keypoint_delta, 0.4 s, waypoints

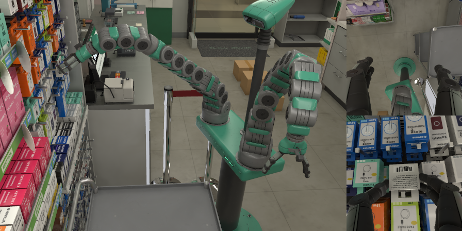R -477 605 1386, -86 50 -8, 9 0 -100, 57, tips 0 -37 145, 12 37 146, -12 37 146. L 431 792 927, 0 100 0, -100 0 4, 126, tips 0 75 145, 12 -74 147, -12 -74 147. Camera 1953, 2 52 85, 100 -3 0

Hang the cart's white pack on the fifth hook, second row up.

R491508499501499486499499515t500509498i500492499m500492499 L500500500
